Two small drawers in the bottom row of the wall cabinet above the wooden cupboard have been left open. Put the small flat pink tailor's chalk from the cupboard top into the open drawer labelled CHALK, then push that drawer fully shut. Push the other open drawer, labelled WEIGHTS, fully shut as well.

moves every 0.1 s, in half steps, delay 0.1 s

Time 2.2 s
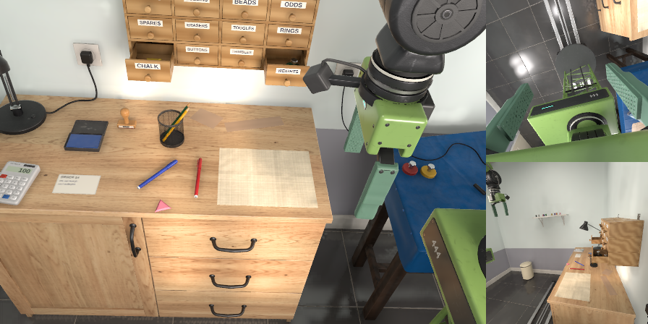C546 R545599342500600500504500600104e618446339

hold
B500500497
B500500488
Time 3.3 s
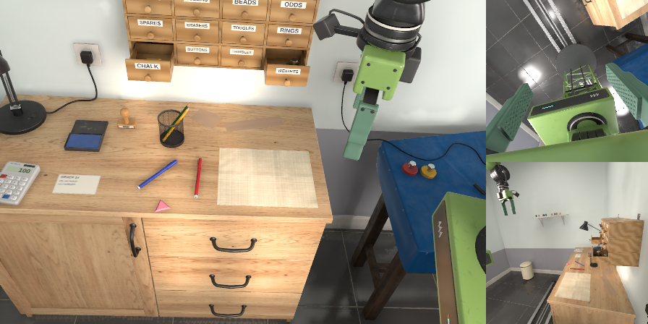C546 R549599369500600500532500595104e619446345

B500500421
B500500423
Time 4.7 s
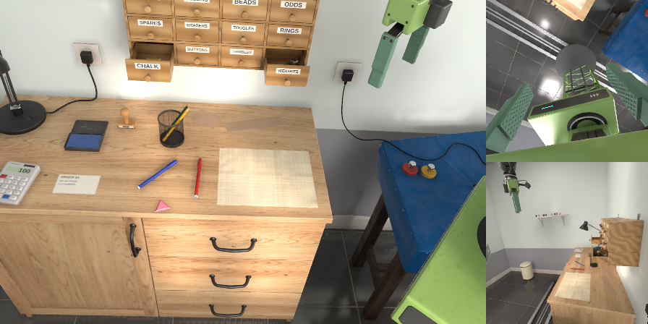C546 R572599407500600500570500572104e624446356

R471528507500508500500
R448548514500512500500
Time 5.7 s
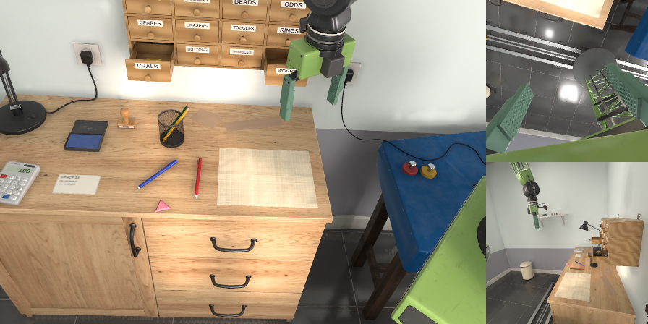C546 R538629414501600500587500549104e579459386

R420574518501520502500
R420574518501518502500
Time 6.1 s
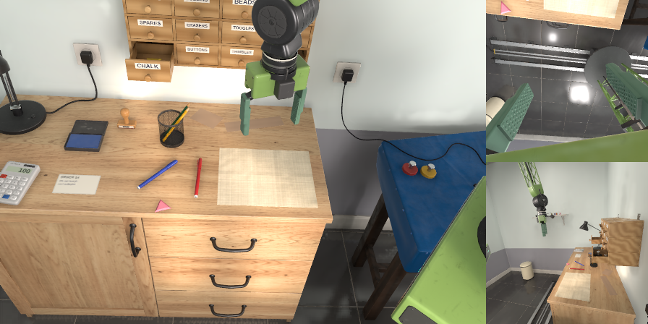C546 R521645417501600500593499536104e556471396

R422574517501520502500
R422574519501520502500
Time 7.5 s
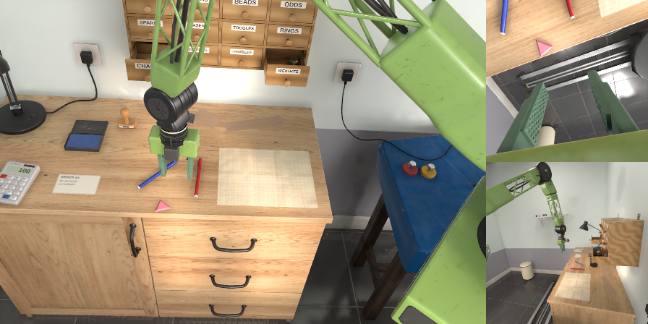C546 R469705431501600499600499492055e501529415

R460586518502510501500
R465588521502508501500
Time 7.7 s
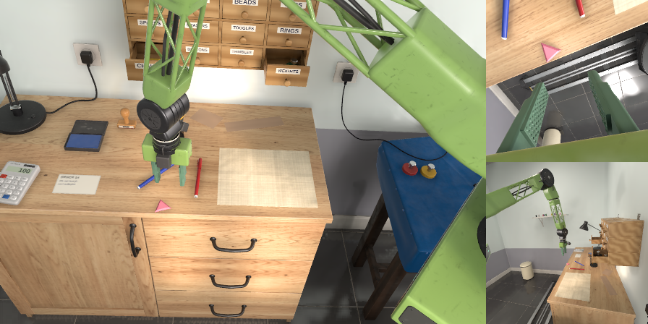C546 R464714433500600499599500488055e496538417

R470588519501506502500
R480580518501504502500
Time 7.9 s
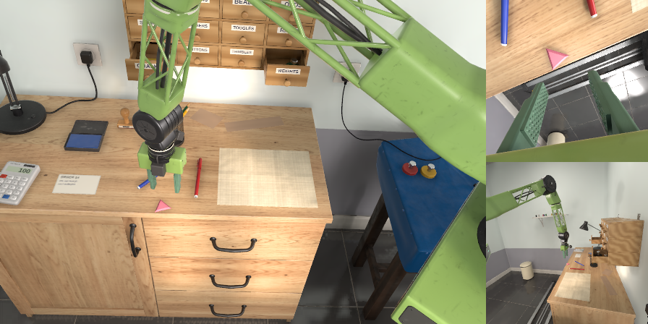C546 R461723435500600500599500485055e492547419

R488566514500504500500
R495546510
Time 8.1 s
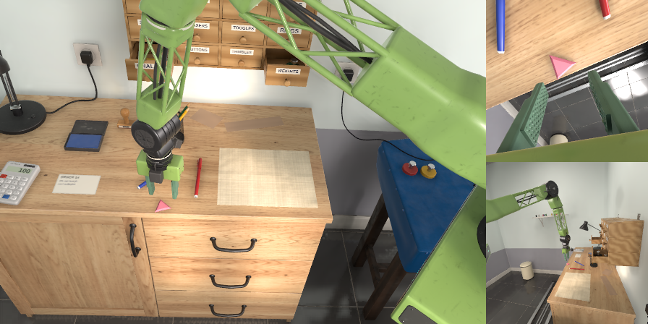C546 R459732437500600500599500484055e489556422

R498528507
R499512504
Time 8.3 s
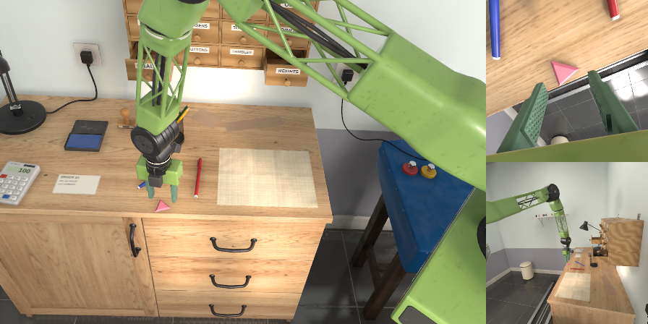C546 R459736438501600500599499483055e487561423

hold
R500500500
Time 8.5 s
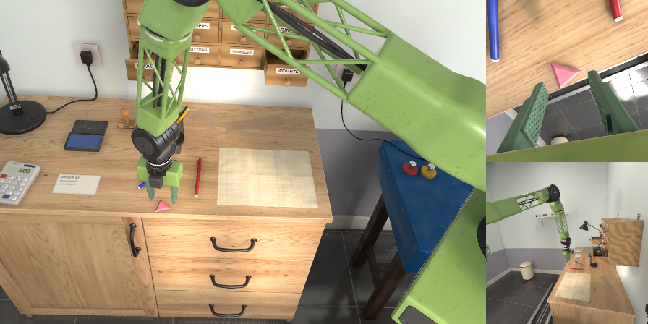C546 R458737438500600500599500483055e487563423

hold
R500502500
R502516499
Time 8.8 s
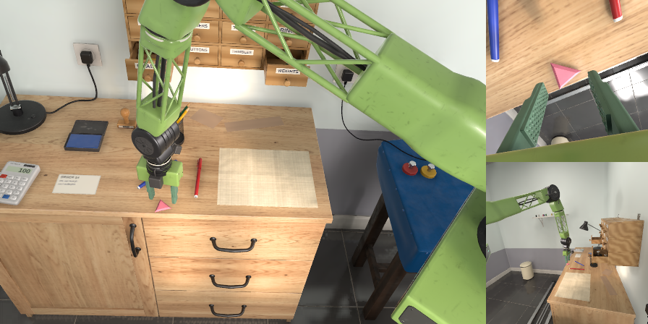C546 R458737438500600500599500483055e487563423

R501530498501500502500
R501538498
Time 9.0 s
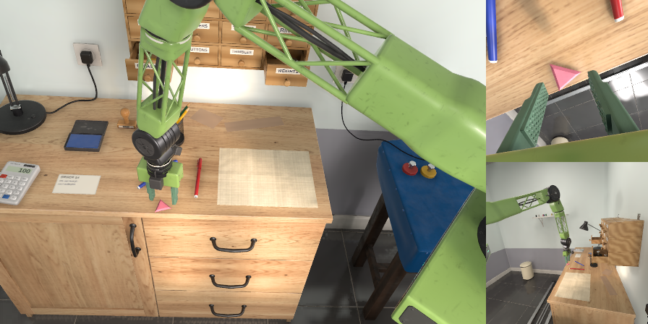C546 R459739438500600500599500483055e487564424

R501536498
R500528500
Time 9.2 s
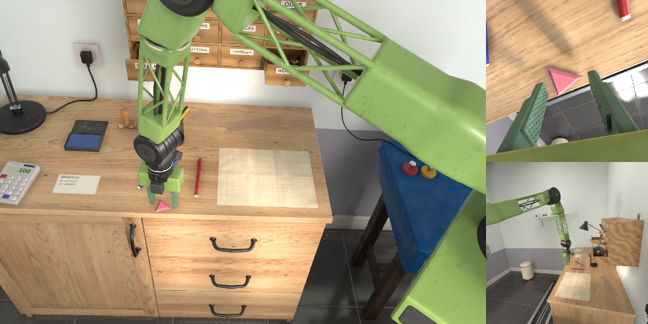C546 R459743438500600500599500483055e486567424

R500520500
R500512500
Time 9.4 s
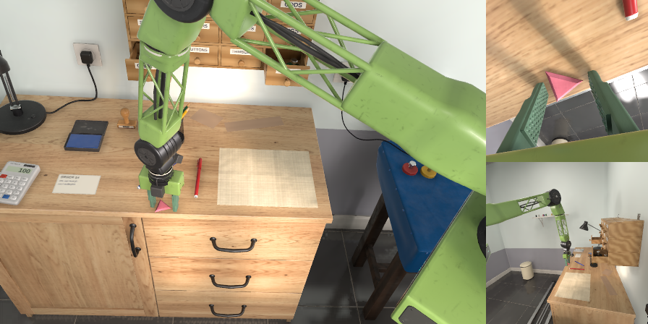C546 R459746438500600500599500483055e485570424

hold
R500506500
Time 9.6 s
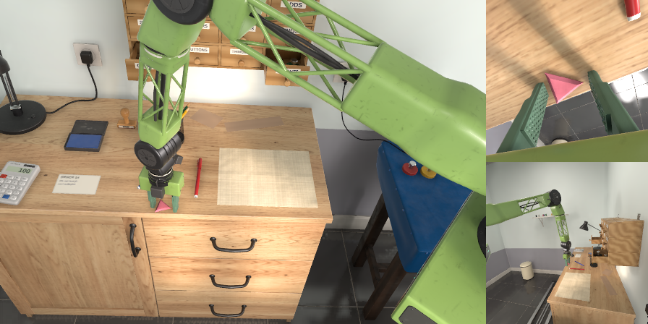C546 R459746438500600500599500483055e485571425

R500506500500500500479
hold
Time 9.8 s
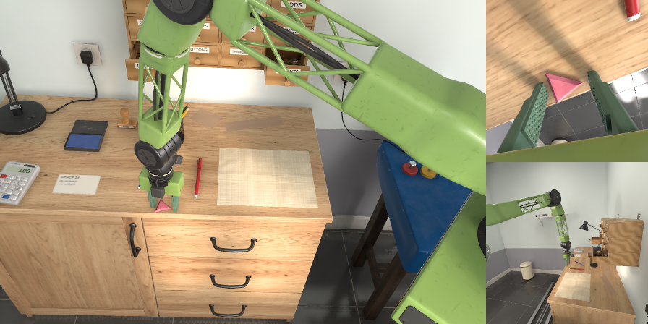C546 R459746438500600500599500483055e485571425

hold
hold
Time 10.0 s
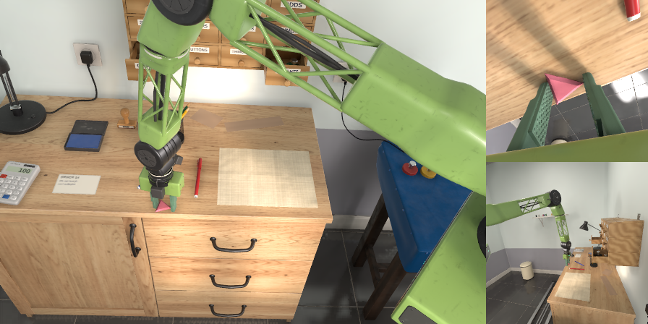C546 R459747438500600500599500483041e485572425

hold
hold
R500502500500500500490
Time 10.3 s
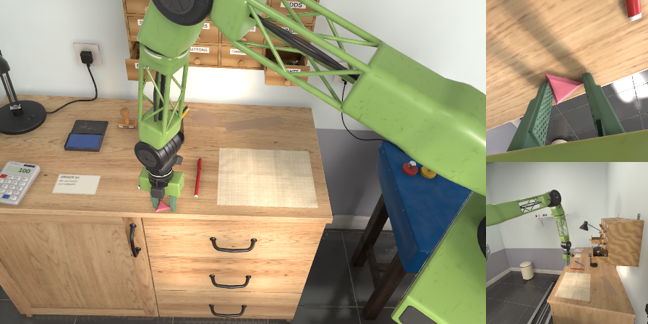C546 R459747438500600500599500483041e485572425

hold
hold
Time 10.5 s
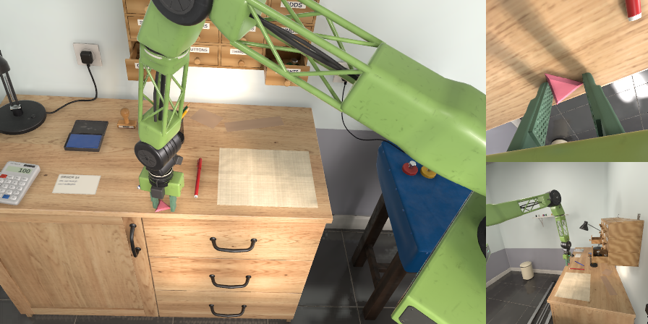C546 R459747438500600500599500483041e485572425

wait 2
R500482500
R500458500
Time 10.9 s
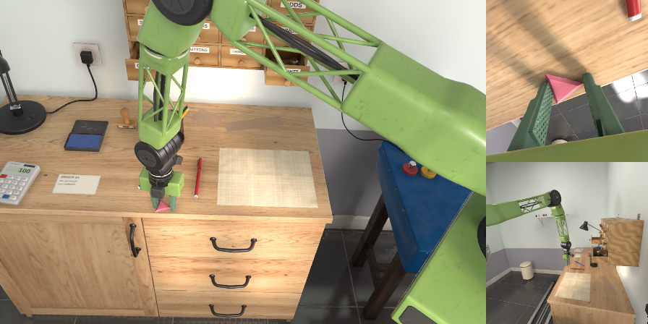C546 R459747438500600500599500483041e485572425

R499426502
R498404507500498500500
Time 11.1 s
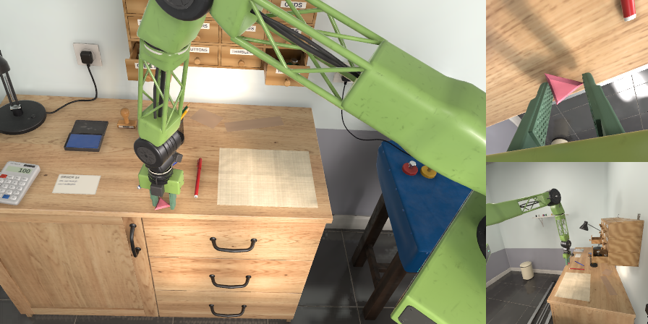C546 R459743438500600500599500483041e486568424

R494390514500496500500
R493388519500496500500
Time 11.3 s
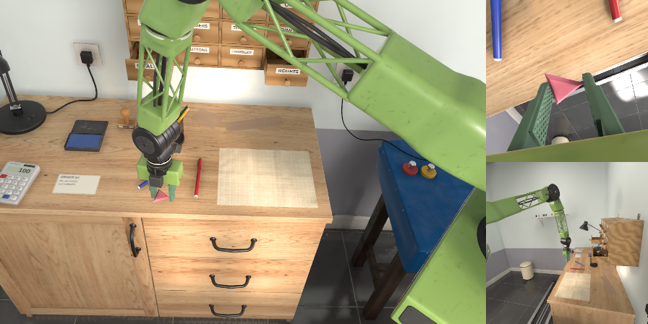C546 R458733439500600500599501484041e488559423

R488388524500496500500
R488388529499494498500
